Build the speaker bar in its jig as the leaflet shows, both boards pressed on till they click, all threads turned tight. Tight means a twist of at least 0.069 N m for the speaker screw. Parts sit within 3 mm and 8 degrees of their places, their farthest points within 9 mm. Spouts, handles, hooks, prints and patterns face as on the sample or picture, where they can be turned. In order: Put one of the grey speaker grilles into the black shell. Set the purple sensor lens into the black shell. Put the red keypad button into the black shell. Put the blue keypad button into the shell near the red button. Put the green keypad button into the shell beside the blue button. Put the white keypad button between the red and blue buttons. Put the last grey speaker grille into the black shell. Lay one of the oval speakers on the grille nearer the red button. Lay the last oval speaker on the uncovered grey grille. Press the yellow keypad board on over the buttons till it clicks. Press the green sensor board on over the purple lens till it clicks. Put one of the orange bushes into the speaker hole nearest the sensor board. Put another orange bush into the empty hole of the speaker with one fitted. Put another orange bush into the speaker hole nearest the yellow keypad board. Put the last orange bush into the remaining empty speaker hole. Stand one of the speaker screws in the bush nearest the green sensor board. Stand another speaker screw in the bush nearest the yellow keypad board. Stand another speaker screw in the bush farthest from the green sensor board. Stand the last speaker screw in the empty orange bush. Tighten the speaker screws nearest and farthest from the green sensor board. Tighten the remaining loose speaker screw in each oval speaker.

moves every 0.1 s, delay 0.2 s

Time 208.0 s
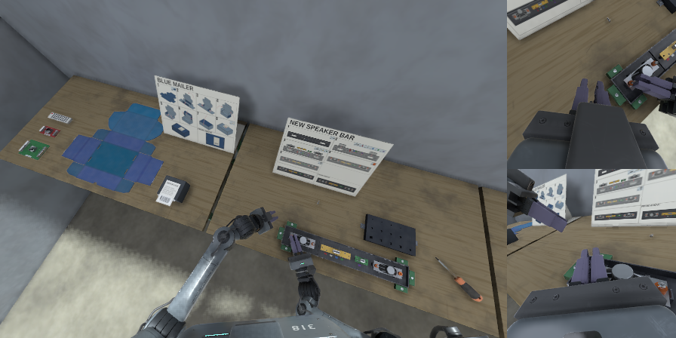C568 R544722257480510598598500520008e582644182 L523713278561574529542500409016e439650193 E496568

hold
R500501500
R500502500
R499503500
R499503500
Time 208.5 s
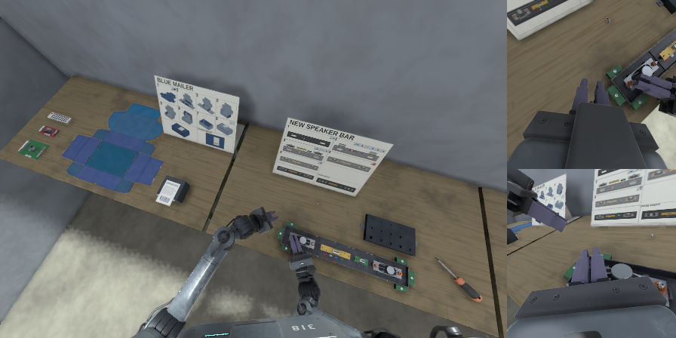C568 R544722257480510597598500520008e582644182 L523713278561574529542500409016e439650193 E496568

hold
hold
hold
hold
R500501500
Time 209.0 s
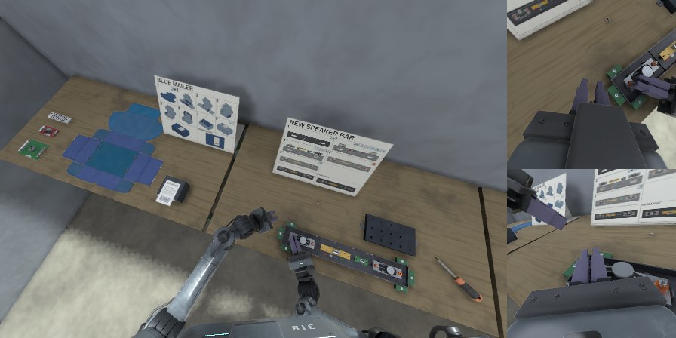C568 R544723257480510597598500520008e580644182 L523713278561574529542500409016e439650193 E496568

hold
R500502500
R501502500
hold
R500501500
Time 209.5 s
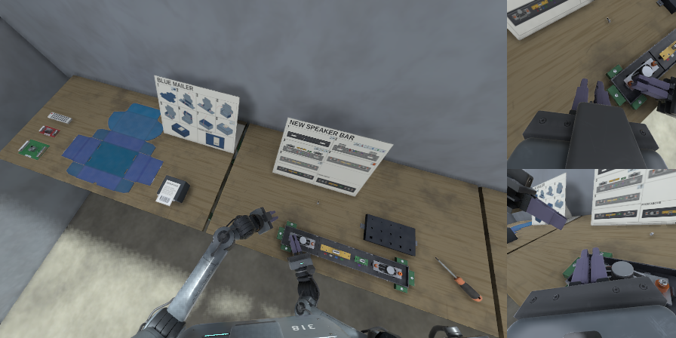C568 R544723257480510597598500520008e580645182 L523713278561574529542500409016e439650193 E496568

hold
hold
R500499500500500500510
R500499500500500500506
